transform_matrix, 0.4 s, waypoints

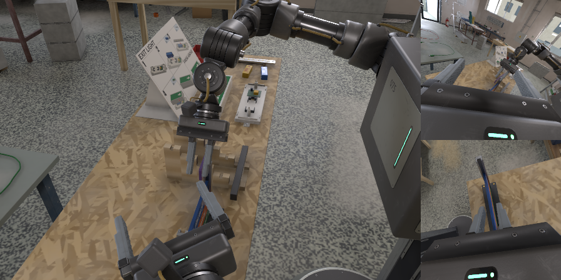R 537 69 1033, 6 61 -79, 100 -8 1, 25. L 531 329 1205, 50 -86 -7, -84 -50 19, 110. Base. Camera 417 625 1570, 12 -77 -62, -99 -15 -1
right matrix: 0.062 0.997 0.055 0.537 0.787 -0.083 0.612 0.069 0.614 0.006 -0.789 1.033; gripper: 0.025
left matrix: 0.195 -0.845 0.499 0.531 0.034 -0.502 -0.864 0.329 0.980 0.185 -0.069 1.205; gripper: 0.110
base: 0.000 0.000 0.000

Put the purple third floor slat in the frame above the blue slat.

right matrix: 0.064 0.996 0.055 0.544 0.771 -0.084 0.632 -0.058 0.634 0.002 -0.773 1.032
left matrix: 0.195 -0.844 0.499 0.531 0.033 -0.503 -0.864 0.330 0.980 0.185 -0.070 1.205
